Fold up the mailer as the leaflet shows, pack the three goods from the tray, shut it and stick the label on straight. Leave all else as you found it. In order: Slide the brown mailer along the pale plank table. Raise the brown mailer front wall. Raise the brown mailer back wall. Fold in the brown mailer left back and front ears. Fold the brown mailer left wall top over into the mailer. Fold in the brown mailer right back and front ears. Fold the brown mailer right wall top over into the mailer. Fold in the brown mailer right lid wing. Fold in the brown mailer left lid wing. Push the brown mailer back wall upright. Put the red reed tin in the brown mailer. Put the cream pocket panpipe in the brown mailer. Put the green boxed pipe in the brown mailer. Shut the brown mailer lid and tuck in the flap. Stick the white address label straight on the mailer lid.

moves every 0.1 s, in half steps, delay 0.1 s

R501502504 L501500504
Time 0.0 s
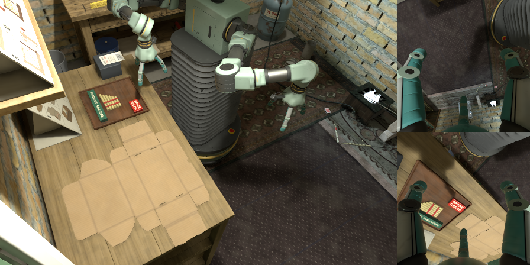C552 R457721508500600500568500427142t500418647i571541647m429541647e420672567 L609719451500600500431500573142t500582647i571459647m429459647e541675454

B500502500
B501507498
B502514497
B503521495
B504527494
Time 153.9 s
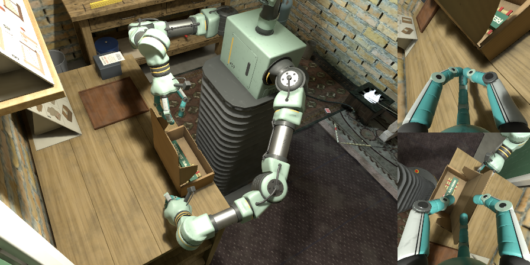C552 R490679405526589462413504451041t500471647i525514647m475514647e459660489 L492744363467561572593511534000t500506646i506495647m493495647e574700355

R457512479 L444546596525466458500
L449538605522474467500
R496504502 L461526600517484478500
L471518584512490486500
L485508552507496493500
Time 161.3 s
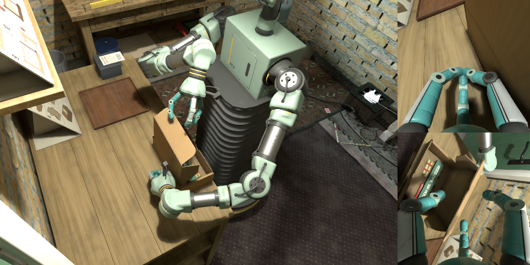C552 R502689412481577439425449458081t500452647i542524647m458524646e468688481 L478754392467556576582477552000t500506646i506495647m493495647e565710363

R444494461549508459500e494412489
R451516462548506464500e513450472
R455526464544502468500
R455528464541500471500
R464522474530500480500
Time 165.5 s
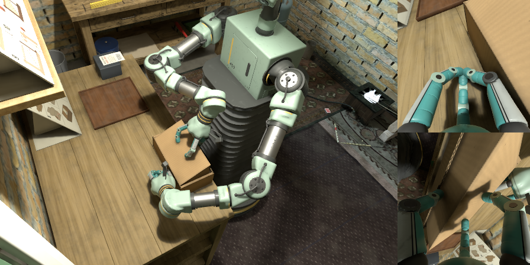C552 R508732413469594483418465454078t500450647i538526646m462526646e474683470 L478754392467556576582477552000t500506646i506495647m493495647e565710363

R507516505522500455500
R507520505519500461500t500500499i502499500m498499500e501532510
R507522505514500472500t500499500i503499501m497500501
R505524505510500481500
R504524503t500499500i503499500m497499500
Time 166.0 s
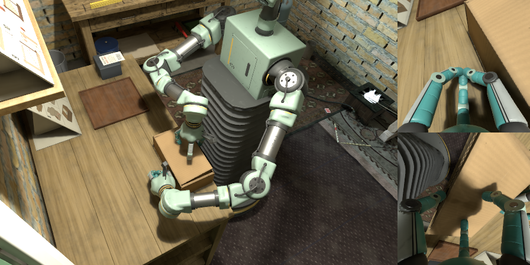C552 R510735414498600499413498451078t500453646i540524646m460525646e474689473 L478754392467556576582477552000t500506646i506495647m493495647e565710363

R502520504503500494500m498499500
R502516504
hold
R500506502500500498500m499498500
Ri501500501
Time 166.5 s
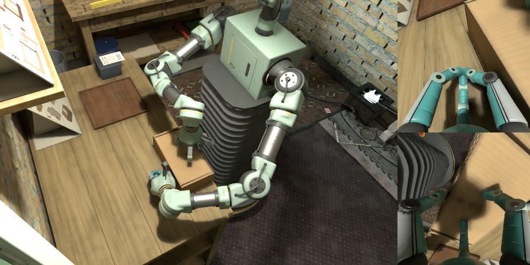C552 R510738414502600502413503451081t500452646i542524646m458525647e475692473 L478754392467556576582477552000t500506646i506495647m493495647e565710363

hold
hold
R495462511498480502500t500508500i493496500m507495500 L494466485485506508500
R486422520497460504500t500512500i489494500m510494500e476442505 L492430467470514518500
R463402539495432509500t500512500m511495500e461432523 L507402447452534531500
R439414560497412510500t500512500i489494500m511495500e452450547 L530398438439550540500
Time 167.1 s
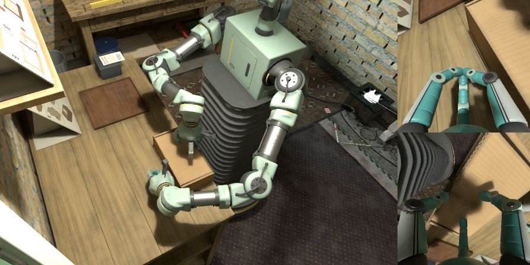C552 R509730415501600500421501439064t500461647i535519647m465520647e473688474 L477747389467561572586488550000t500506646i506495647m493495647e565706361

R410436580498398512500t500511500i489494500m510494500e438460579 L546402436432564547500
R389450593500394514500t500502499i496498499m503498499e431460602 L550410437428568548500
R380466600502392516500t500510497i486493495m513492495e429462622 L538420455429572544500
R380476602504392518500t500501500i499500500m502499500e440468625 L525428473428574538500
R382484602507394519500t500509498i490494497m510495497e452480625 L507438495429580527500
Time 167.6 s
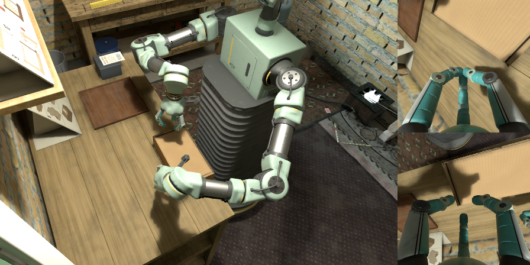C552 R487718433492600496484495401033t500474645i520512644m478512644e460680491 L485728375472583548595532499000t500506646i506495647m493495647e571692352

R382486602509394523500t500499501i503501502m498501502e462492628 L495446507430580519500
R382490602509394525500t500504499i495497499m505497499e473504631 L488460516441568512500
R386494602509396525500t500497502i504503502m496502502 L486472516455550508500
R404498587509414521500e493528614 L492486513474530503500
R428498568506434517500e501526583
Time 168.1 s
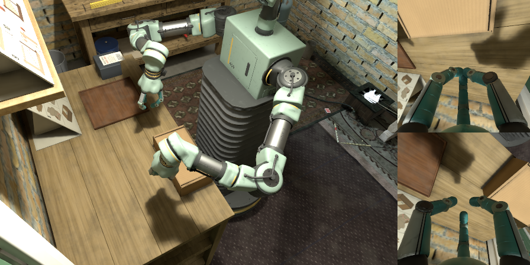C552 R461715453481598490558503419030t500476646i519511645m480511645e451680519 L484719375479596520575529441000t500506646i506495647m493495647e564683352

R457500540504462512500i502501501e502512546
R480502519503482506500
hold
hold
hold
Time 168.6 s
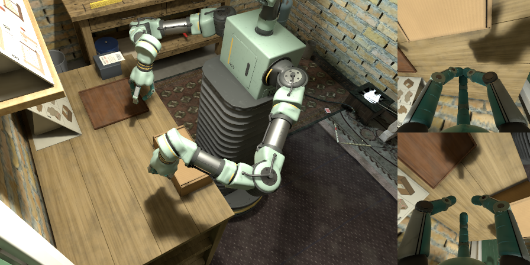C552 R454715460478597487575509434035t500475647i522513647m478513646e451684531 L484718376479596518573528437000t500506646i506495647m493495647e563682353

hold
Lm505503497
R504502499
hold
hold
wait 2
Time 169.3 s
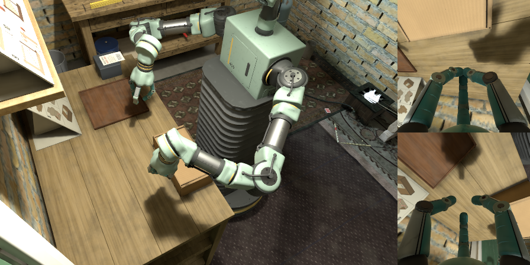C552 R454715460477597488575509434035t500475647i522513647m478513646e451684531 L484718376479596518573528437000t500506646i506495647m493495647e563682353

B496500500
B485502500
B470504500
B457506500
B448507501
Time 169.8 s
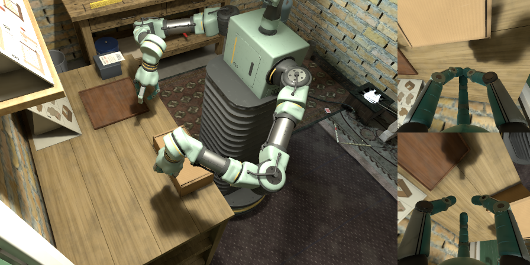C552 R461715463478597488575509434035t500475647i522513647m478513646e457684533 L491719379480596519573528437000t500506646i506495647m493495647e569682355

L505498505 B445508501
B448507501
B458506500
B472504500
B487501500
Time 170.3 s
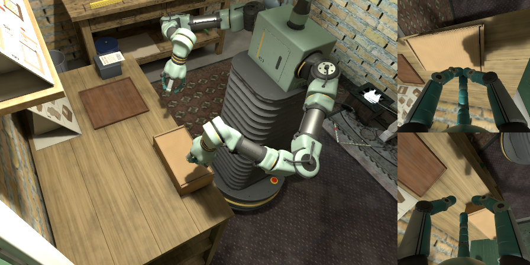C552 R486715473477597488575509434035t500475647i522513647m478513646e482684544 L516718389479596518573528438000t500506646i506495647m493495647e593682366

hold
hold
hold
L503498506498500500500
Lm506503497
